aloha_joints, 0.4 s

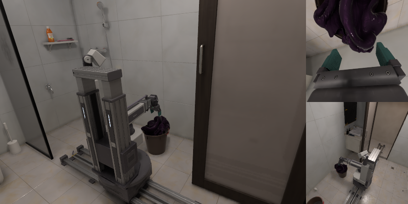R joints -5 43 49 -1 -80 15, 573 40 446, 18 0 -98, 18 98 3, 94. Torso joints 156. Base. Camera -798 -859 1228, 77 52 -37, 54 -84 -5
[-0.081, 0.043, 0.049, -0.013, -1.389, 0.263, 1.00, 0.156, 0.000, 0.000, 0.000]

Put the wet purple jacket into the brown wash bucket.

[-0.081, 0.043, 0.050, -0.012, -1.397, 0.263, 1.00, 0.203, 0.000, 0.000, 0.000]
